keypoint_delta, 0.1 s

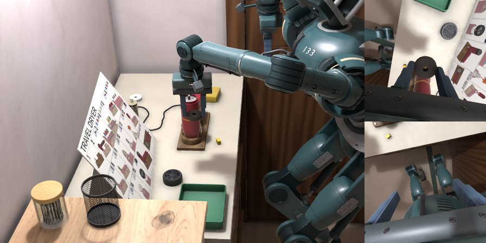R 216 801 1678, 0 100 0, 9 0 100, 110. L -26 885 1454, -1 100 2, -100 -1 3, 44. Base. Camera 1077, -4 53 85, 100 7 0

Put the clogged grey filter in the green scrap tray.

R500500500 L504527450508501501496499499 B500500500
